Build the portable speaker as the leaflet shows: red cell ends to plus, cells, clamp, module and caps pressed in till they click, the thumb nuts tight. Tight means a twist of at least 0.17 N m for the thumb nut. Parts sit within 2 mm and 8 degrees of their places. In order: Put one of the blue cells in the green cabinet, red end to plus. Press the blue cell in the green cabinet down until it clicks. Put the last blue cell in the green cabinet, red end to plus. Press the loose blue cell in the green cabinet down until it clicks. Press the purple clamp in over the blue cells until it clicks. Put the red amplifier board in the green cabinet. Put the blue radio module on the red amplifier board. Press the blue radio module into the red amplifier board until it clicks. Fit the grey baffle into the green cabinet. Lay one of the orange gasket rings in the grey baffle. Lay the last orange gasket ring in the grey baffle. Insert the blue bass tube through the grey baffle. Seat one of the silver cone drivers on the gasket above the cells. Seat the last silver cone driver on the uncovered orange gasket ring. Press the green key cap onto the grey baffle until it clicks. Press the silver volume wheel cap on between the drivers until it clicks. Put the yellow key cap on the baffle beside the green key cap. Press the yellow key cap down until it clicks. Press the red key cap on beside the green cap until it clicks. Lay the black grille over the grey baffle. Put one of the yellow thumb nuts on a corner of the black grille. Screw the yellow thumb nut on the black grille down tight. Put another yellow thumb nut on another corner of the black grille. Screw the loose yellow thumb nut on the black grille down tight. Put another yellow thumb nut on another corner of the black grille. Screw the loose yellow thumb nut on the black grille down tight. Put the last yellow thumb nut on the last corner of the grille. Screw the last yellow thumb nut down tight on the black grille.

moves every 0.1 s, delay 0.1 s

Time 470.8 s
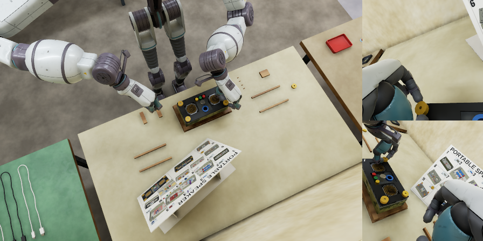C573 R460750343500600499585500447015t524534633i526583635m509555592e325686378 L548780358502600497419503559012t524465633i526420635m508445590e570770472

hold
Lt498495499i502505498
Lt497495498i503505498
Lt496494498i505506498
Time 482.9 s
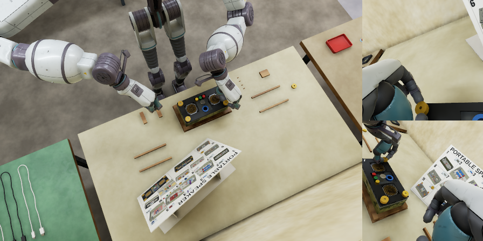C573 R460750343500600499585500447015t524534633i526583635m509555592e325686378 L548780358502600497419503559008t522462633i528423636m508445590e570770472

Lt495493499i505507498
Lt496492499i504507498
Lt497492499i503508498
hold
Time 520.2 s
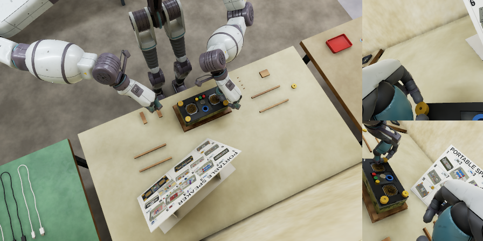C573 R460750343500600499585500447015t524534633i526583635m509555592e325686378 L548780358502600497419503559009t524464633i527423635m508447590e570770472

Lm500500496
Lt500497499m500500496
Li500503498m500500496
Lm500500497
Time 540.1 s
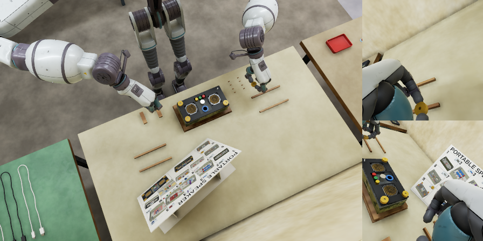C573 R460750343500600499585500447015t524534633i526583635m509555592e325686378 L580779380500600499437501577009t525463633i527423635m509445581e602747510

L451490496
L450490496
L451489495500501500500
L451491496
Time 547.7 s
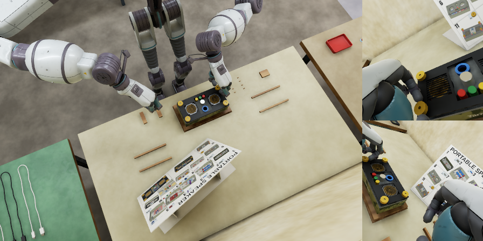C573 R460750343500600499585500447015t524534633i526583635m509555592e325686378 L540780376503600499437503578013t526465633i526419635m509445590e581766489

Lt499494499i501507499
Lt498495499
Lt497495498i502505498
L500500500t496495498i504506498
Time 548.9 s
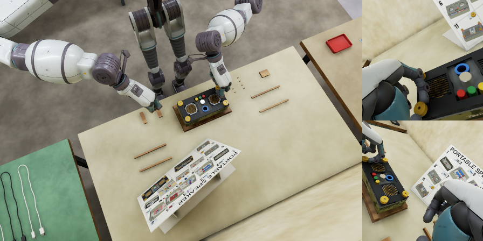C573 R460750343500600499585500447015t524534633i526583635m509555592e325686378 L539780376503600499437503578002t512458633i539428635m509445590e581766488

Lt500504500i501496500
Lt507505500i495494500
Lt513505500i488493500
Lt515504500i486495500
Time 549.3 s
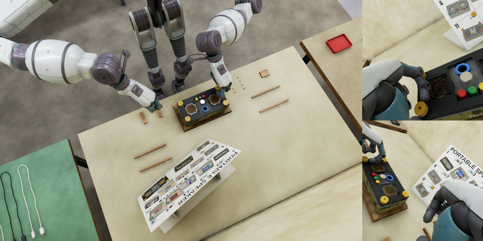C573 R460750343500600499585500447015t524534633i526583635m509555592e325686378 L540780376503600499437503578009t514463633i538422635m509445590e581766488

Lt510501499i490499499
Lt505498499i496504499
Lt501495499i500507499
Lt500494499i501507499
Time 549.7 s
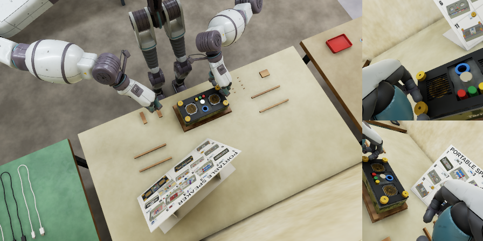C573 R460750343500600499585500447015t524534633i526583635m509555592e325686378 L540780376503600499437503578012t526465632i526420635m509445590e581766488

Lt499495499i501506499
Lt498495499
Lt496495498i503505498
Lt495495498i505506498
Lt494494498i506507498
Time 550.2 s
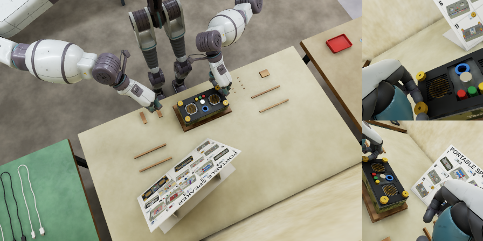C573 R460750343500600499585500447015t524534633i526583635m509555592e325686378 L539780376503600499437503578009t523463632i528422635m509445590e581766488

Lt494493499i506507498
Lt494492499i504508498
Lt496492499i503507498
Lt498492498i501507498
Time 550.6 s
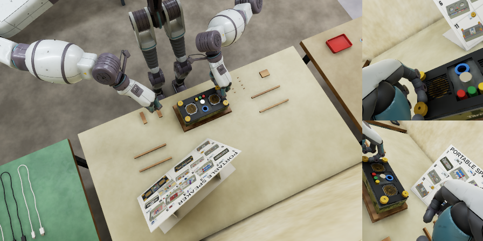C573 R460750343500600499585500447015t524534633i526583635m509555592e325686378 L539780376503600499437503578005t515460633i536426635m509445590e581766488

Lt497500500i503500500
Lt496503500i503497500
Lt497504500i502496500
Lt503504500i497494500
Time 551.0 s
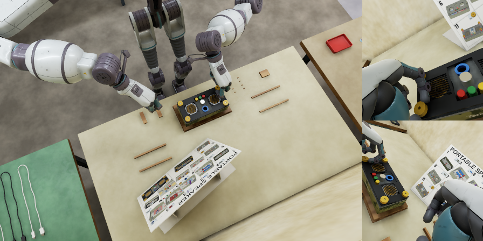C573 R460750343500600499585500447015t524534633i526583635m509555592e325686378 L539780376503600499437503578003t510459633i541427635m509445590e581766488

Lt511505500i491493500
Lt515505500i486494500
Lt513503500i489498500
Lt507499500i494502500
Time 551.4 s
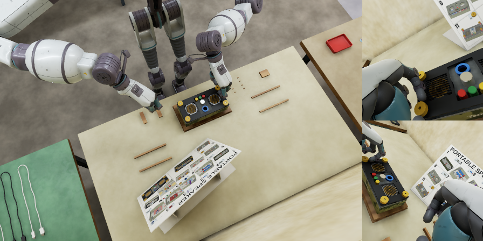C573 R460750343500600499585500447015t524534633i526583635m509555592e325686378 L540780376503600499437503578013t519465632i532419635m509445590e581766488

Lt503496499i499506499
Lt500494499i500508499
Lt499494499
Lt498495499i501505499
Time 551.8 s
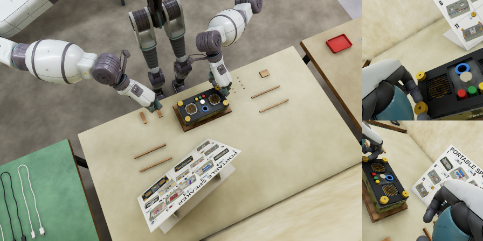C573 R460750343500600499585500447015t524534633i526583635m509555592e325686378 L540780376503600499437503578009t526463633i526423635m509445590e581766488

Lt497495498i503505498
Lt495495498i504506498
Lt494494498i505506498
Lt494493499i505507498
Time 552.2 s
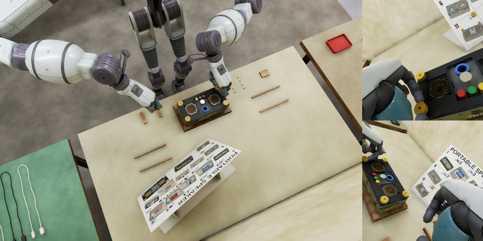C573 R460750343500600499585500447015t524534633i526583635m509555592e325686378 L539780376503600499437503578008t522462633i530423636m509445590e581766488

Lt495492499i505508498
Lt496492499i504508498
Lt497492498i502507498
Lt496498500i502501500
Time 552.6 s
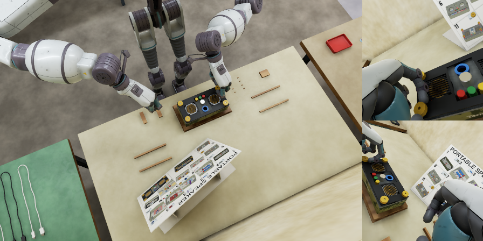C573 R460750343500600499585500447015t524534633i526583635m509555592e325686378 L539780376503600499437503578002t513459633i539428635m509445590e581766488

Lt496501500i503498500
Lt496503500i503497500
Lt501504499i500495499
Lt508505500i493494500
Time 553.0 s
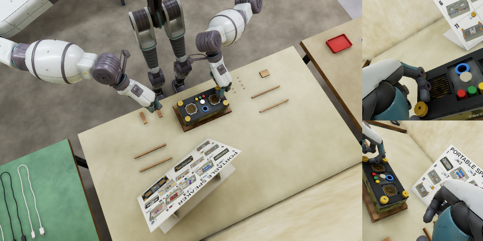C573 R460750343500600499585500447015t524534633i526583635m509555592e325686378 L540780376503600499437503578005t509460633i542425635m509445590e581766488

Lt514505500i487494500
Lt514504500i486496500
Lt509501499i492500499
Lt504497499i497504499
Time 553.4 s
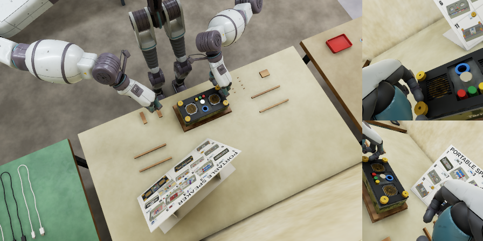C573 R460750343500600499585500447015t524534633i526583635m509555592e325686378 L540780376503600499437503578014t524466633i527418635m509445590e581766488

Lt501494499i500507499
Lt499494499i501507499
hold
Lt498496499i502505499
Lt496495499i503505499
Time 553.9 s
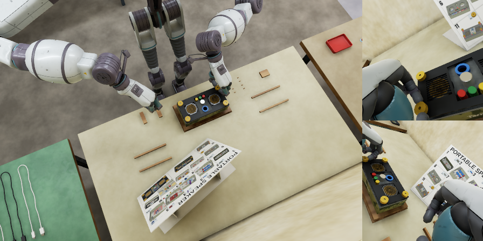C573 R460750343500600499585500447015t524534633i526583635m509555592e325686378 L540780376503600499437503578009t525463632i526423635m509445590e581766488

Lt495495498i505506498
L500501500t494494498i506507498
Lt494493499i505507498
Lt495492499i504508498
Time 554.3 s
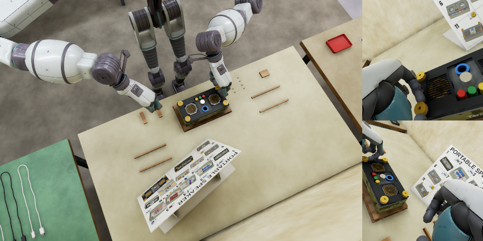C573 R460750343500600499585500447015t524534633i526583635m509555592e325686378 L539780376503600499437503578007t518462632i534424635m509445590e581766488

Lt496492499i502507498
Lt496497500i503503500
Lt496500500i503499500
Lt495502500i503497500
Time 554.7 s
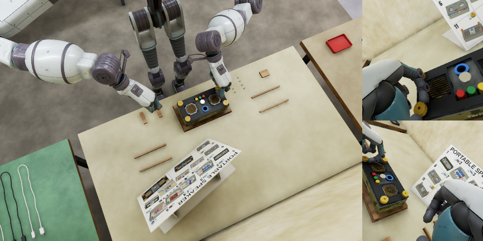C573 R460750343500600499585500447015t524534633i526583635m509555592e325686378 L539780376503600499437503578002t512458633i539428635m509445590e581766488

Lt498503500i501496500
Lt505505500i496494500
Lt513505500i490494500
Lt516504500i486495500
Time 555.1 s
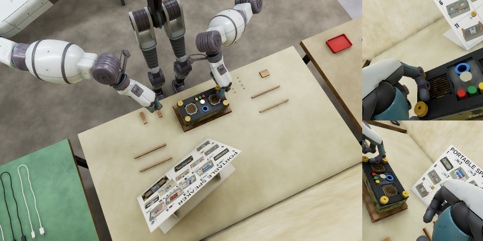C573 R460750343500600499585500447015t524534633i526583635m509555592e325686378 L540780376503600499437503578007t510462633i540423635m509445590e581766488

Li490498500
Lt506499499i495502499
Lt502496499i499506499
Lt501494499i501508499
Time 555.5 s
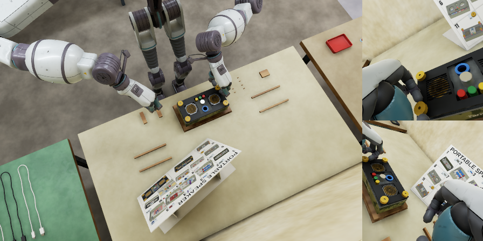C573 R460750343500600499585500447015t524534633i526583635m509555592e325686378 L540780376503600499437503578012t526464632i526420635m509445590e581766489

Lt499495499
Lt498496499
Lt496495498i502505498
Lt495495498i504506498
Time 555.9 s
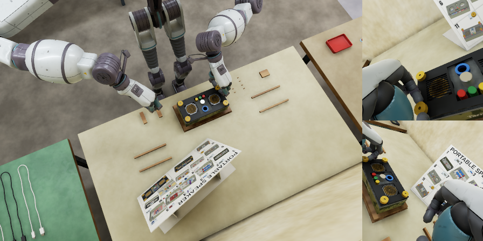C573 R460750343500600499585500447015t524534633i526583635m509555592e325686378 L540780376503600499437503578009t526463633i527423635m509445590e581766488

Lt494494499i506506498
Lt494493499i506507498
Lt495492499i505507498
Lt496492498i503507498
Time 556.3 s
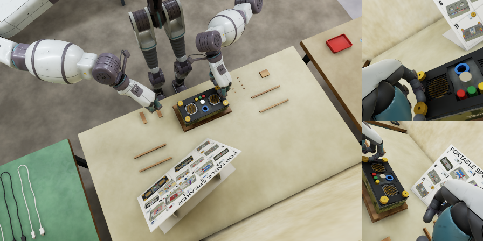C573 R460750343500600499585500447015t524534633i526583635m509555592e325686378 L539780376503600499437503578006t518461633i534424635m509445590e581766488

Li501507498
Lt496499500i502501500
Lt495502500i503497500
Lt496503500
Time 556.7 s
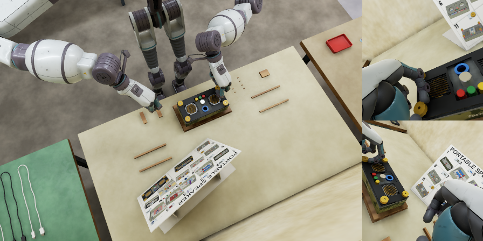C573 R460750343500600499585500447015t524534633i526583635m509555592e325686378 L539780376503600499437503578002t511459633i540428635m509445590e581766488

Lt502504500i499495500
Lt510505500i492494500
Lt515505500i487494500
Lt514503500i488496500
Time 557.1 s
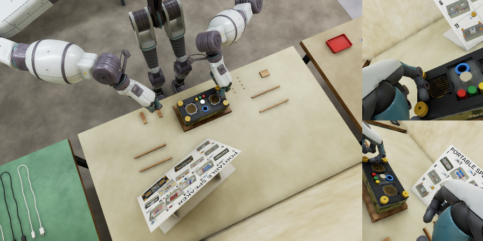C573 R460750343500600499585500447015t524534633i526583635m509555592e325686378 L540780376503600499437503578011t516464633i536421635m509445590e581766488

Lt508500500i493500500
Lt503497499i498505499
Lt500494499i500508499
Lt499494499i501507499
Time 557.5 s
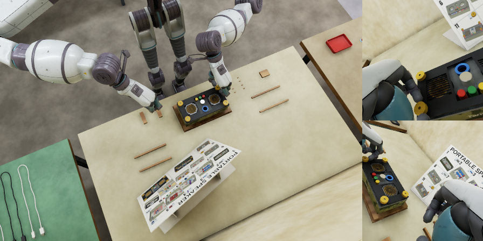C573 R460750343500600499585500447015t524534633i526583635m509555592e325686378 L540780376503600499437503578011t526464632i526421635m509445590e581766489

hold
Lt497495498i502505498
Lt496495498i504505498
Lt494494498i505506498
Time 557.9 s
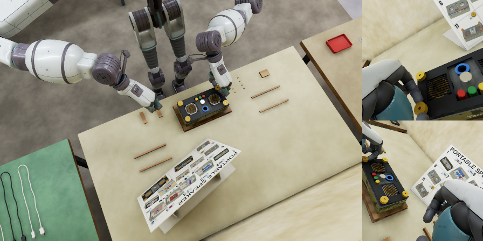C573 R460750343500600499585500447015t524534633i526583635m509555592e325686378 L539780376503600499437503578009t524463633i527422635m509445590e581766488

Lt494494499i505507498
Lt495493499i505507498
Lt496492499i504508498
Lt497492498
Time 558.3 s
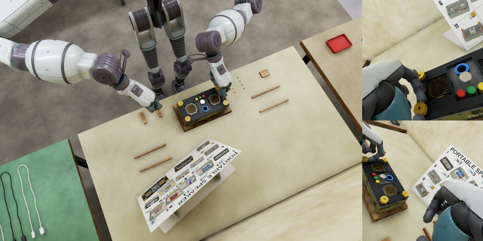C573 R460750343500600499585500447015t524534633i526583635m509555592e325686378 L539780376503600499437503578006t517461633i535425635m509445590e581766488

Lt496498500i502502500
Lt496501500i503499500
Lt495502500i503497500
Lt499504500i501496500
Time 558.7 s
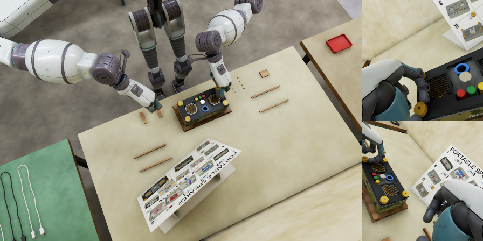C573 R460750343500600499585500447015t524534633i526583635m509555592e325686378 L539780376503600499437503578002t511459633i540427635m509445590e581766488

Lt507505500i495494500
Lt514505500i489493500
Lt515504500i486495500
Lt510501500i490499500
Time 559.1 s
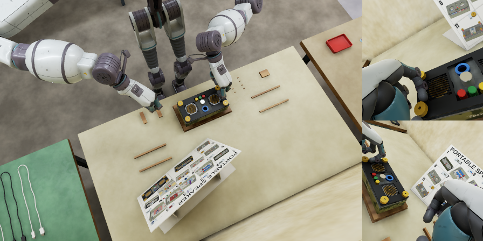C573 R460750343500600499585500447015t524534633i526583635m509555592e325686378 L540780376503600499437503578011t516464633i536420635m509445590e581766489

Lt505498499i496504499
Lt502495499i500507499
Lt500494499i501507499
Lt499495499i501506499
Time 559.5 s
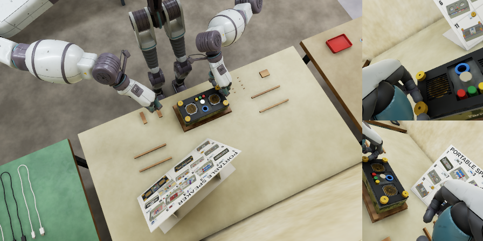C573 R460750343500600499585500447015t524534633i526583635m509555592e325686378 L540780376503600499437503578009t526463633i526422635m509445590e581766489

Lt498495498
Lt496495498i503505498
Lt495494498i505506498
Lt494494499i506507498
Lt494493499i505507498
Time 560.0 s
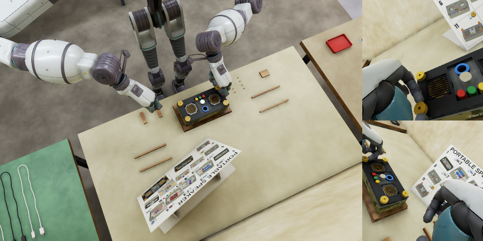C573 R460750343500600499585500447015t524534633i526583635m509555592e325686378 L539780376503600499437503578008t521462633i531423636m509445590e581766488

Lt495492499i504508498
Lt496492498i503508498
Lt498492498
Lt496499500i503500500
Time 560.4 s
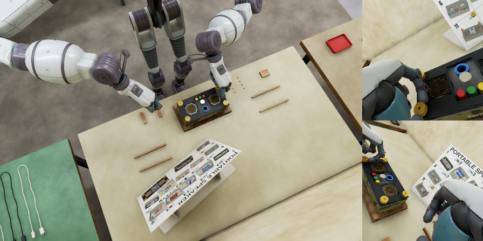C573 R460750343500600499585500447015t524534633i526583635m509555592e325686378 L539780376503600499437503578003t514459633i538427635m509445590e581766488

Lt495502500i503497500
Lt497504500i502496500
Lt503505500i497494500
Lt511505500i490493500
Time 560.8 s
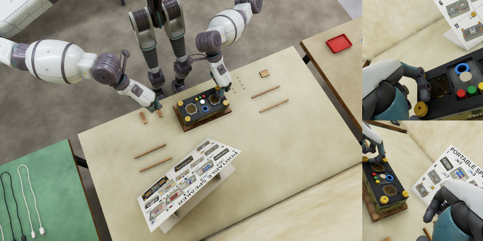C573 R460750343500600499585500447015t524534633i526583635m509555592e325686378 L540780376503600499437503578004t509460633i541425635m509445590e581766488

Lt515504500i486494500
Lt513502500i489498500
Lt507500499i494502499
Lt503497499i499506499
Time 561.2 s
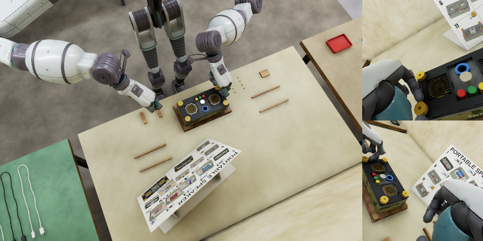C573 R460750343500600499585500447015t524534633i526583635m509555592e325686378 L540780376503600499437503578013t525465633i527419635m509445590e581766489

Lt501494499i501508499
Lt499494499
Lt498495499
Lt497495498i502505498
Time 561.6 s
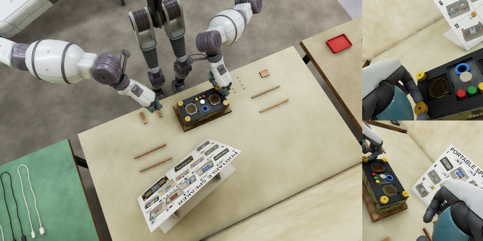C573 R460750343500600499585500447015t524534633i526583635m509555592e325686378 L540780376503600499437503578009t525463633i527423635m509445590e581766488

Lt496495498i504505498
Lt494494498i505506498
Lt494493499i506507498
Lt494492499i505508498
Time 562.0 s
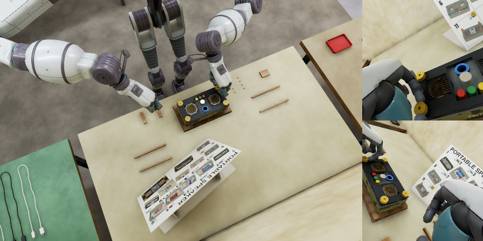C573 R460750343500600499585500447015t524534633i526583635m509555592e325686378 L539780376503600499437503578008t520462633i532423635m509445590e581766488

Lt496492498i504508498
Lt497492498
Lt496498500i502501500
Lt496501500i503498500
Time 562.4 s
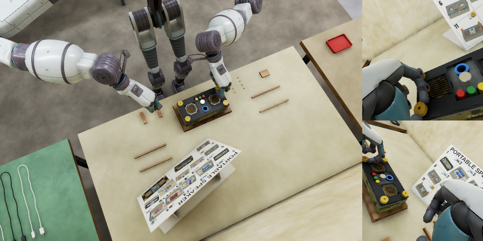C573 R460750343500600499585500447015t524534633i526583635m509555592e325686378 L539780376503600499437503578002t512458633i539428635m509445590e581766488

Lt496503500i503497500
Lt501504500i500495500
Lt508505500i493494500
Lt514505500i487494500
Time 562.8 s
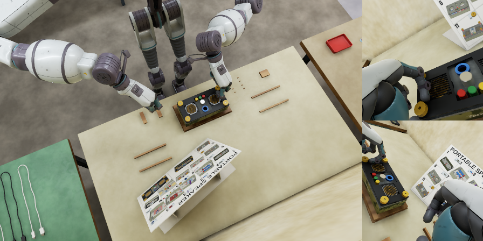C573 R460750343500600499585500447015t524534633i526583635m509555592e325686378 L540780376503600499437503578007t510461633i540423635m509445590e581766488

Lt515504500i487496500
Lt509501499i492500499
Lt504497499i497504499
Lt501494499i500507499
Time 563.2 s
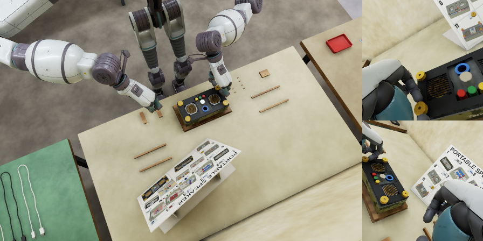C573 R460750343500600499585500447015t524534633i526583635m509555592e325686378 L540780376503600499437503578012t526465632i526420635m509445590e581766489

Lt499494499i501507499
hold
Lt498496499i502505499
Lt496495499i503505499
Lt495495498i505506498
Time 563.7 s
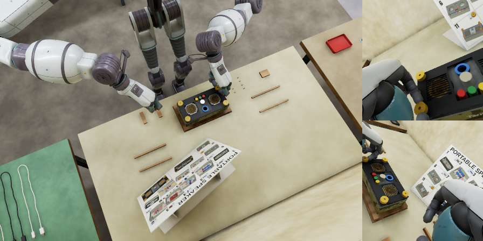C573 R460750343500600499585500447015t524534633i526583635m509555592e325686378 L539780376503600499437503578008t525463633i527423635m509445590e581766488

Lt494494499i506507498
Lt494493499i505507498
Lt495492499i504508498
Lt496492498i502507498
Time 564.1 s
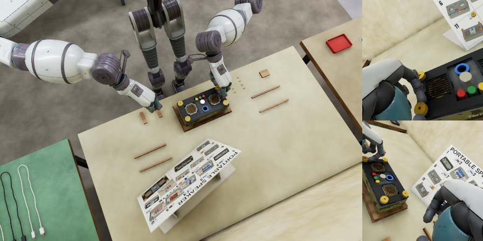C573 R460750343500600499585500447015t524534633i526583635m509555592e325686378 L539780376503600499437503578006t517461633i535425635m509445590e581766488

Lt496497500i503503500
Lt496500500i503499500
Lt495502500i503497500
Lt498503500i501496500
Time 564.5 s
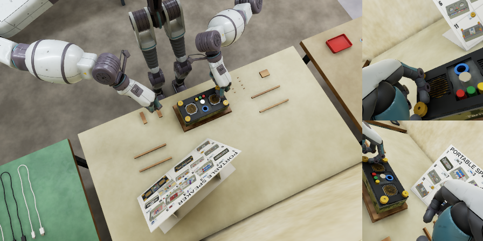C573 R460750343500600499585500447015t524534633i526583635m509555592e325686378 L539780376503600499437503578003t510459633i540427635m509445590e581766488

Lt505505500i496494500
Lt513505500i490493500
Lt515504500i486495500
Lt512502499
